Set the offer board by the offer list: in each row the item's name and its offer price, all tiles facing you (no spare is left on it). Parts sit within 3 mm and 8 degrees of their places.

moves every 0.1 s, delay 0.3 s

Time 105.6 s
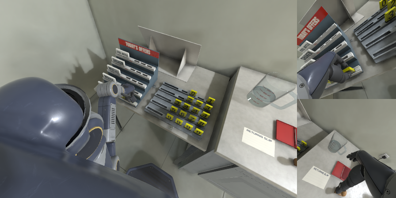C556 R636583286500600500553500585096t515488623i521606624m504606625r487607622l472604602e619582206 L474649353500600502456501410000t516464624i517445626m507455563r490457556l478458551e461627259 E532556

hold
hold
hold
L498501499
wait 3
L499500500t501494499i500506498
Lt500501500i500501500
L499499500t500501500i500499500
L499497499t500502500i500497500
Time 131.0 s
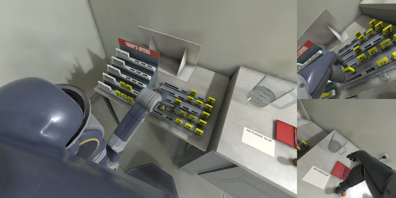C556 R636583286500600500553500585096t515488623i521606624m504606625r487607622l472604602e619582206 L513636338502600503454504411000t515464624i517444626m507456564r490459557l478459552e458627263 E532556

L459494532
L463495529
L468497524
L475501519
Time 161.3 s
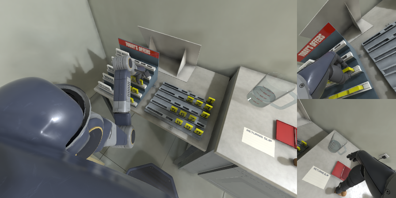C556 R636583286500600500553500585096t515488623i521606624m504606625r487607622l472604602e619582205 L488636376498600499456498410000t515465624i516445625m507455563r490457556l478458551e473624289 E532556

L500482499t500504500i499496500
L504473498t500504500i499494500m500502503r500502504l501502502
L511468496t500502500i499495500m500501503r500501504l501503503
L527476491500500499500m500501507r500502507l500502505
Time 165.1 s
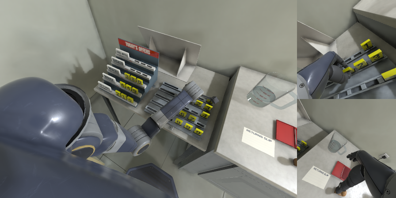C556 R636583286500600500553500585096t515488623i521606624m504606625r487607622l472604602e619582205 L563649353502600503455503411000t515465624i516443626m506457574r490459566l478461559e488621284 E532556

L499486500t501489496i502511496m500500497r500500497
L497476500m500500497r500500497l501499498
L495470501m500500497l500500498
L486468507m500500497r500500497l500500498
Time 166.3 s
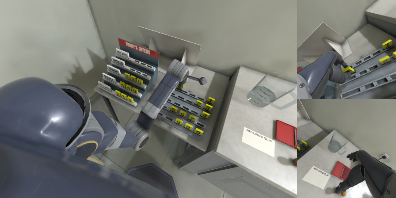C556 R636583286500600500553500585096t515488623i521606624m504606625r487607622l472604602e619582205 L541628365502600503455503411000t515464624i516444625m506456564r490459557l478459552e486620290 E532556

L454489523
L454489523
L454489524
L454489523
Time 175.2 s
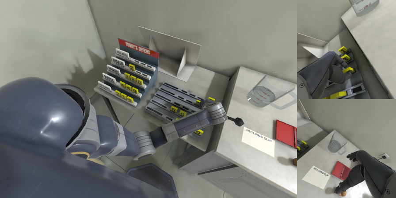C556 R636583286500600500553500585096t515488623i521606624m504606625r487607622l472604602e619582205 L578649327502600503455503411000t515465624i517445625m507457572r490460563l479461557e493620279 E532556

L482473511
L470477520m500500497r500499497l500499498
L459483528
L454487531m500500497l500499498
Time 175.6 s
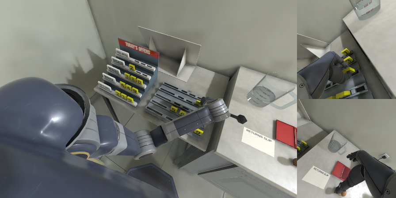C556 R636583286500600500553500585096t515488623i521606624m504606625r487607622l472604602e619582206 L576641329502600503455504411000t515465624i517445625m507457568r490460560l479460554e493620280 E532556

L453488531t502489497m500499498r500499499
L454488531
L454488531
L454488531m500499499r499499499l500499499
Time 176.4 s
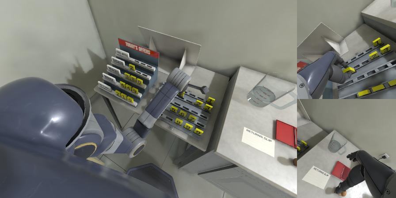C556 R636583286500600500553500585096t515488623i521606624m504606625r487607622l472604602e619583205 L540629354502600503455503411000t515465624i517445625m507455563r490458556l478458551e482623284 E532556

L454488531
L454488531
L454488532
L454488531
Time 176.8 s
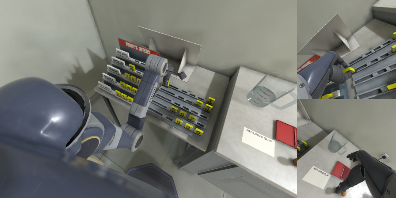C556 R636583286500600500553500585096t515488623i521606624m504606625r487607622l472604602e619583205 L520624368502600503455503411000t515465624i517445625m507455563r490458556l478458551e481621291 E532556

L454489530
L458491527
L465494524
L473501518
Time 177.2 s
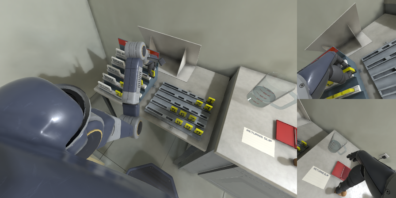C556 R636583286500600500553500585096t515488623i521606624m504606625r487607622l472604602e619583205 L500619382502600503455503411000t515465624i517445625m507455563r490458556l478458551e480617302 E532556

L480507512
L489509507e500500501
L495508502
L499505500
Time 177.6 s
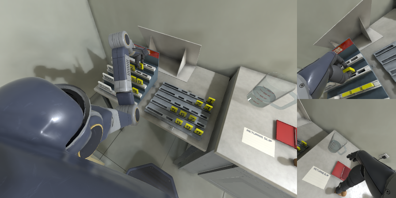C556 R636583286500600500553500585096t515488623i521606624m504606625r487607622l472604602e619583205 L487618392502600502455503411000t515465624i517445625m507455563r490458556l478458551e477614308 E532556

hold
hold
hold
hold
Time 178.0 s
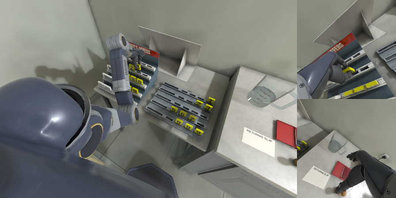C556 R636583286500600500553500585096t515488623i521606624m504606625r487607622l472604602e619582205 L485621393502600503455503411000t515465624i517445625m507455563r490458556l478458551e477614308 E532556

hold
L500500498
hold
Lt502489496i501510496r500499500
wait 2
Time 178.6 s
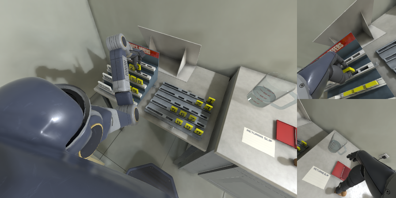C556 R636583286500600500553500585096t515488623i521606624m504606625r487607622l472604602e619582205 L485621393502600503455503411000t515465624i517445625m507455563r490458556l478458551e477614307 E532556

L500504501499499501500
L500508502499497502500
L500509501499498502500
L499508499
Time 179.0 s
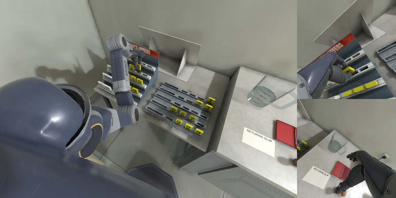C556 R636583286500600500553500585096t515488623i521606624m504606625r487607622l472604602e619582205 L485622393501600502456502410000t516465624i516445625m507455563r490457556l478458551e477614307 E532556

L499508499
L499508499
L499507499
L499505499
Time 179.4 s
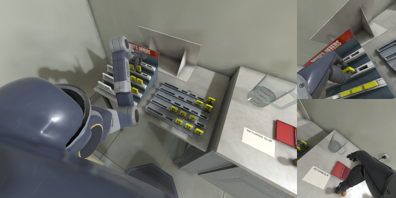C556 R636583286500600500553500585096t515488623i521606624m504606625r487607622l472604602e619582205 L485626393499600501457501410000t516465624i516445625m507455563r490457556l478458551e477615306 E532556

hold
hold
hold
Lt501495499i501505499
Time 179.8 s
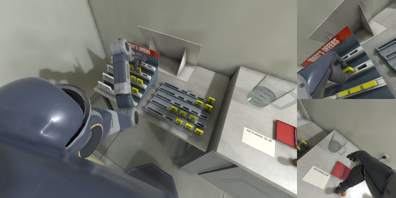C556 R636583286500600500553500585096t515488623i521606624m504606625r487607622l472604602e619582205 L485628393499600501457501410000t516465624i516445625m507455563r490457556l478458551e477616305 E532556

L499499500t500501500i500501500
L499498500t500502500i500499500
L499497499t500502500i499497500
L499491499t500503500i499496500
L500483499t500504500i499493500m500500502r500501502l500501501
L502474496t500503500m500502506r500500504l501503503
L505469491m500501504r500501503l500501504
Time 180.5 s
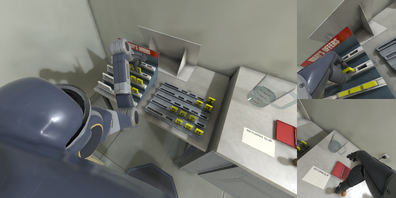C556 R636583286500600500553500585096t515488623i521606624m504606625r487607622l472604602e619582205 L485627393499600501457501410004t515467624i516442626m507455563r490457556l478458551e477615306 E532556

L514477479i500498500m500502505r500502506l500501503
L524489466m500502504l501501505
L529501459m500501504r500501505
L529509459500500499500r500500502l501500504
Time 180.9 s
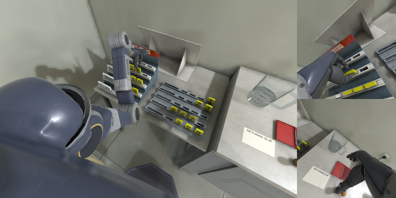C556 R636583286500600500553500585096t515488623i521606624m504606625r487607622l472604602e619582205 L487616391499600502458501409009t515471624i515436626m507456568r490458560l478460554e479614308 E532556

L529514459m499499502r500500502l500500502
L529515459500501499500r500500501
L528514460m500499502
L528514460
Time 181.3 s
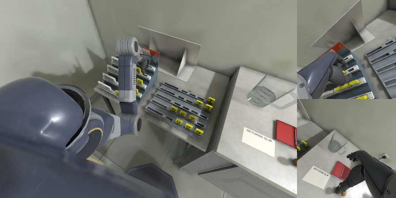C556 R636583286500600500553500585096t515488623i521606624m504606625r487607622l472604602e619582205 L499617374500600502458502409009t515471624i515435626m507458572r490460565l479461559e479621294 E532556

L529514459
L529514459
L529514459500501499500
L529514459
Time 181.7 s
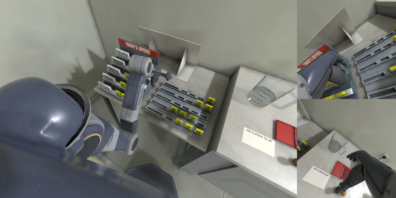C556 R636583286500600500553500585096t515488623i521606624m504606625r487607622l472604602e619582205 L512624356500600502457502410010t515471624i515435626m507457574r490460566l479461560e474626280 E532556

L529514460
L528514460
L528516460
L527517461500500499500
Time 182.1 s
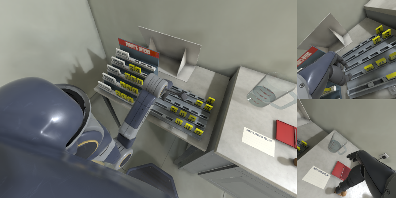C556 R636583286500600500553500585096t515488623i521606624m504606625r487607622l472604602e619582206 L525630338501600503456503410010t515471624i515435626m507457574r490460566l479461560e467627271 E532556

L522521469
L515524478
L508525488
L502522495
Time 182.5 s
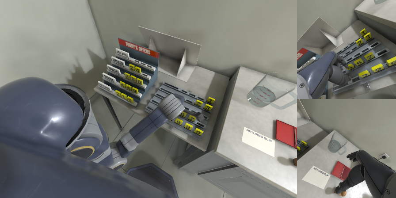C556 R636583286500600500553500585096t515488623i521606624m504606625r487607622l472604602e619582206 L538637322502600503456503410010t515471624i515435626m507457574r490460566l479461560e463628269 E532556

L499517498
L499511499
L499505500
hold
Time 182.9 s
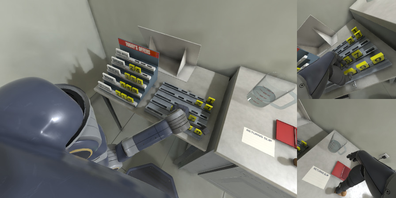C556 R636583286500600500553500585096t515488623i521606624m504606625r487607622l472604602e619582206 L541647317501600503456503410010t515471624i515435626m507457574r490460566l479461560e460628267 E532556

hold
hold
hold
hold
L498499500
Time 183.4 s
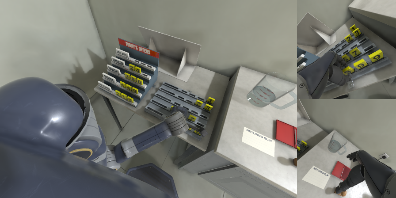C556 R636583286500600500553500585096t515488623i521606624m504606625r487607622l472604602e619582206 L541649317502600503456503410010t515471624i515435626m507457574r490460566l479461560e459628267 E532556

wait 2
L499500500
hold
Lt500496501i500506500
hold
Lt500496500i501506500
Lt500494500i501506500
Li501506500
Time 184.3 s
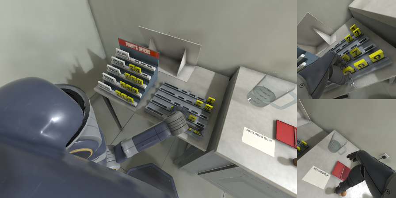C556 R636583286500600500553500585096t515488623i521606624m504606625r487607622l472604602e619582206 L541650317502600503456503410005t515468625i515439626m507457574r490460566l479461560e459628267 E532556

hold
Lt500496498i501506498r500500499
Lt500491497i501510496m500500497r500500497l501499498
Lt501488495i502512495
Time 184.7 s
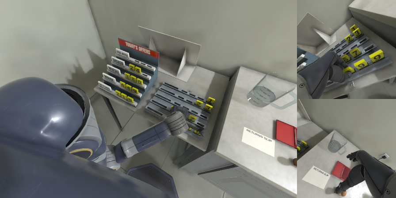C556 R636583286500600500553500585096t515488623i521606624m504606625r487607622l472604602e619582206 L541649317502600503456503410000t515465625i516443627m507456574r490460566l479461560e459628267 E532556

Lm500500497r500500497l501500497
L499494500t501487496i502512496m500500497r500500497l501500497
L499486500m500500497r500500497
L497477502m500500497r500500497l500500498
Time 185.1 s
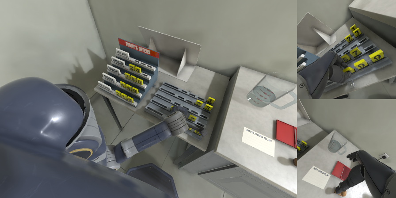C556 R636583286500600500553500585096t515488623i521606624m504606625r487607622l472604602e619582206 L541650317502600503456503410000t515465624i516445626m507456571r490460563l479461557e459628267 E532556

L494471506i502513495m500500497r500500497l500500498
L488471516
L479475529m500500497r500499498l500499498
L473480538
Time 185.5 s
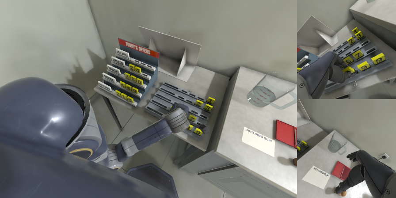C556 R636583286500600500553500585096t515488623i521606624m504606625r487607622l472604602e619582206 L540641319502600503456503410000t515464624i516444626m507456567r490460559l479461554e463628269 E532556

L471484542
L470487543t502488496m500499498r500499499l500499499
L470488543
L470488543
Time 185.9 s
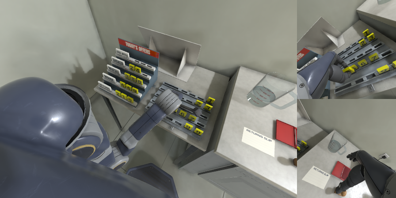C556 R636583286500600500553500585096t515488623i521606624m504606625r487607622l472604602e619582206 L530632334502600502456503410000t515464624i516445626m507456565r490459558l479460552e467627271 E532556

L470488543r499499499l500499499
L470488543
L470489543
L470488543501500500500
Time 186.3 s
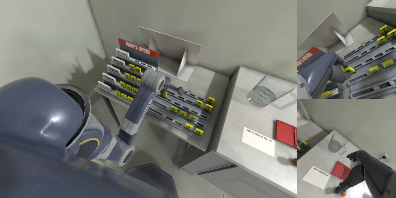C556 R636583286500600500553500585096t515488623i521606624m504606625r487607622l472604602e619582205 L518627353502600502456503410000t515465624i516445626m507455563r490458557l478459551e473626279 E532556

L470488542e513487531
L471489539
L475491535
L479494529
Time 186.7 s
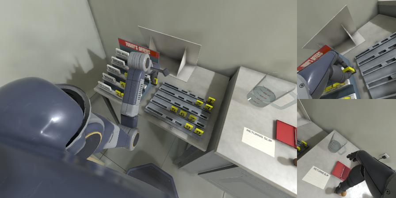C556 R636583286500600500553500585096t515488623i521606624m504606625r487607622l472604602e619582205 L505622372502600503456503410000t515465624i516445626m507455563r490458556l478458551e479622291 E532556

L484498522
L488502515
L493505509
L497505504
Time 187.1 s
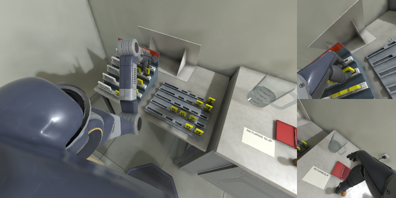C556 R636583286500600500553500585096t515488623i521606624m504606625r487607622l472604602e619583205 L496620385502600503456503410000t515465624i516445626m507455563r490458556l478458551e480617302 E532556

hold
hold
L499499499
hold
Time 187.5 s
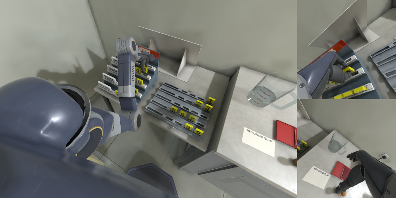C556 R636583286500600500553500585096t515488623i521606624m504606625r487607622l472604602e619582205 L495621388502600503456503410000t515465624i516445626m507455563r490458556l478458551e479617302 E532556

hold
hold
hold
L499500499
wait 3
L500504499
L500508498501500499500
L500510498
L499508499
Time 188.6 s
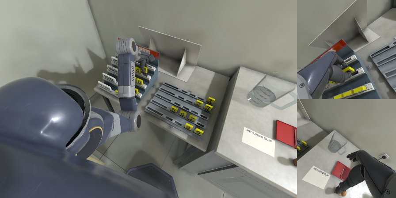C556 R636583286500600500553500585096t515488623i521606624m504606625r487607622l472604602e619582205 L495622387502600503456503410000t515465624i516445626m507455563r490458556l478458551e479617302 E532556

L499508500
L499509499
L499507499
L499504499
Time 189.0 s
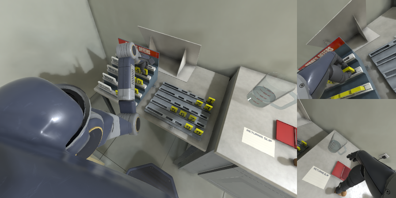C556 R636583286500600500553500585096t515488623i521606624m504606625r487607622l472604602e619582205 L495626387502600504456504410000t515465624i516445626m507455563r490458556l478458551e478619299 E532556

L499502499
hold
hold
L499500500t501494498i501506498
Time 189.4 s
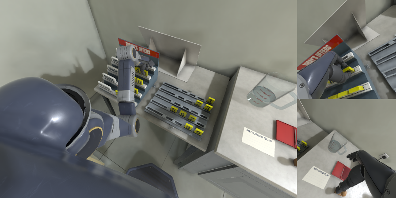C556 R636583286500600500553500585096t515488623i521606624m504606625r487607622l472604602e619582205 L495628387502600504456505410000t515464624i516445626m507455563r490458556l478458551e478619298 E532556

Lt500501500i500501500
L499499500t500501500i500499500
L499497499t500502500i500497500
L499490499t500503500i499496500
L500482499t500506500i499492500m500500502r500501502l500501501
L504473498t500504500m500500504r501503503l501503503
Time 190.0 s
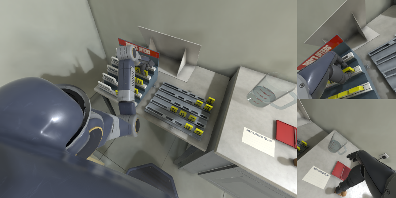C556 R636583286500600500553500585096t515488623i521606624m504606625r487607622l472604602e619582205 L495628387502600504456504410003t515467625i516443626m507455563r490458556l478458551e478619298 E532556

L510469494t500502500m500501504r500501506l500501504
L525477486m499501507r500500504l500501503
L539492478m499500504r500500503l500499504
L545505475m500499504r500500502l501501504
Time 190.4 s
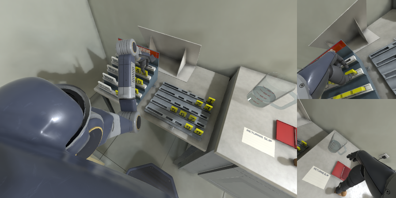C556 R636583286500600500553500585096t515488623i521606624m504606625r487607622l472604602e619582205 L497618386502600504456505410011t515471624i515435626m507456567r490460560l478460554e480616303 E532556

L547511475m500500502r500500502
L546515475m500500502r500500502l501501502
L546515475m500500502r500500502
L546515475499501500500m500500502r500500502
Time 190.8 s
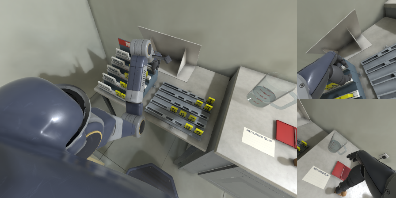C556 R636583286500600500553500585096t515488623i521606624m504606625r487607622l472604602e619582205 L516618376502600504456504410011t515471625i515435626m506456572r490460563l479461558e484618296 E532556

L546516475
L546515475
L546515474
L545515475
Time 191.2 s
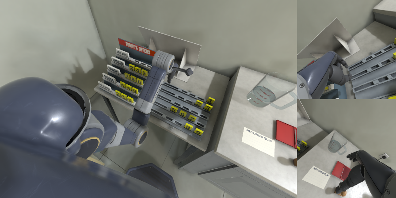C556 R636583286500600500553500585096t515488623i521606624m504606625r487607622l472604602e619582205 L536625366502600503455504411011t515471625i515435626m506456574r490460566l479461559e486620290 E532556

L545515476
L545515475
L544517476500500500500
L536521480
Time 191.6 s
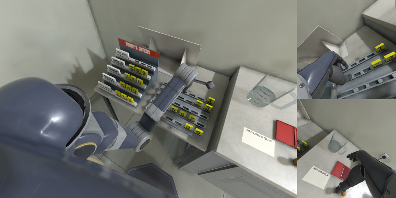C556 R636583286500600500553500585096t515488623i521606624m504606625r487607622l472604602e619582205 L557632355502600503455503411011t515471625i515435626m506456574r490460566l479461559e490619287 E532556

L525524485
L513525492
L504523497
L500518499
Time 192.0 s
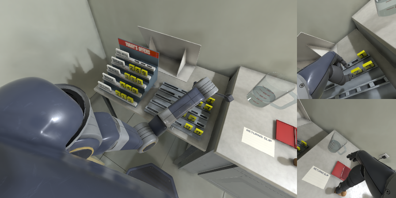C556 R636583286500600500553500585096t515488623i521606624m504606625r487607622l472604602e619582205 L573641346501600503455503411011t515471625i515435626m506456574r490460566l479461559e495617285 E532556

L499511499
L499505499
hold
L498499500
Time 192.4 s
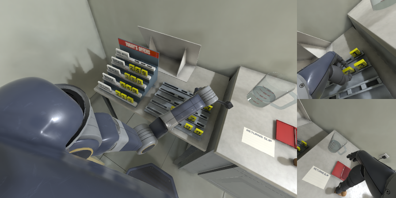C556 R636583286500600500553500585096t515488623i521606624m504606625r487607622l472604602e619582205 L575649345502600503455503411011t515471625i515435626m506456574r490460566l479461559e494618284 E532556

hold
hold
hold
hold
hold
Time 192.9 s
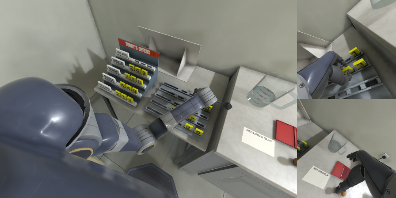C556 R636583286500600500553500585096t515488623i521606624m504606625r487607622l472604602e619582205 L574650345502600503455503411011t515471625i515435626m506456574r490460566l479461559e494618284 E532556

hold
Lt500495500i501507500
hold
Lt500495500i501508500
Lt500495500i501507500
Lt500495500i501507499
Lt500498499i500505498
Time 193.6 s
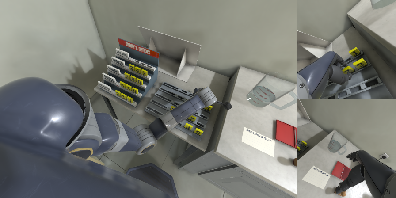C556 R636583286500600500553500585096t515488623i521606624m504606625r487607622l472604602e619582205 L574650345502600503455503411004t515467625i516441626m506456574r490460566l479461559e494618284 E532556

L498500500t501494498i501508497m500500499r500500499l500500499
Lt501489496i502512496m500500497r500500497l500500497
L499494500t501487496i502512496l501500497
L499485500m500500497r500500497
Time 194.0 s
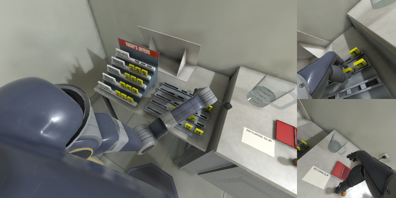C556 R636583286500600500553500585096t515488623i521606624m504606625r487607622l472604602e619582205 L574650345502600503455503411001t515466625i516444626m506456574r490460566l479461559e494618284 E532556

L495476502m500500497r500500497l501499498
L489472506m500500497l500500498
L478472514m500500497r500500497l500500498
L466474522m500500497l500500498
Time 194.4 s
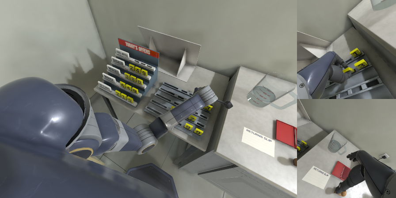C556 R636583286500600500553500585096t515488623i521606624m504606625r487607622l472604602e619582205 L574646345502600503455503411000t515465624i516445626m506456571r490460562l479461556e494618285 E532556

L458477527m500500497r500499497l500499498
L455480528
L455481528m500500497l500499498
L455481528i502512495r500499499e497498509
